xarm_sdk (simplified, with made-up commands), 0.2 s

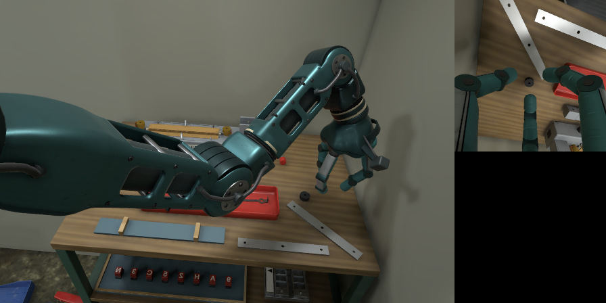R 379 -437 123, -4 5 -100, 28 96 4, 39, tips 0 -28 152, 24 14 152, -24 14 152. Base. Camera -88 -204 574, 78 -3 -63, 0 -100 4
arm.set_servo_cartesian([379.0, -437.0, 123.0, 177.6, -3.0, 164.1])
arm.set_gripper_position(223)
arm.move_thumb(0.0, -28.2, 152.3)
arm.move_index(23.8, 13.7, 152.5)
arm.move_middle(-23.8, 13.8, 152.1)
base.move(0.0, 0.0, 0.0)

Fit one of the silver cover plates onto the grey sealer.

arm.set_servo_cartesian([359.5, -453.7, 119.8, 178.1, -3.1, 161.6])
arm.set_gripper_position(224)
arm.move_thumb(0.0, -28.3, 152.3)
arm.move_index(23.5, 13.7, 152.3)
arm.move_middle(-23.5, 12.9, 152.1)
base.move(-0.1, 0.0, 0.0)
